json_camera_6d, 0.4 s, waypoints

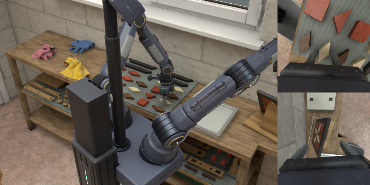R 643 -33 1477, 21 77 60, -45 62 -64, 110. L 149 45 1848, 3 80 59, 26 -58 77, 46. Base. Camera 1174, -3 -80 -60
{"right": {"position": [0.643, -0.033, 1.477], "rotation": [0.868, 0.137, -0.477, -0.452, 0.618, -0.644], "gripper": 0.110}, "left": {"position": [0.149, 0.045, 1.848], "rotation": [-0.966, -0.131, 0.222, 0.256, -0.579, 0.774], "gripper": 0.046}, "base": [0.000, 0.000, 0.000]}

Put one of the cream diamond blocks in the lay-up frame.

{"right": {"position": [0.643, -0.033, 1.477], "rotation": [0.868, 0.137, -0.477, -0.452, 0.618, -0.644], "gripper": 0.110}, "left": {"position": [0.149, 0.045, 1.848], "rotation": [-0.966, -0.131, 0.222, 0.257, -0.579, 0.774], "gripper": 0.029}, "base": [0.000, 0.000, 0.000]}
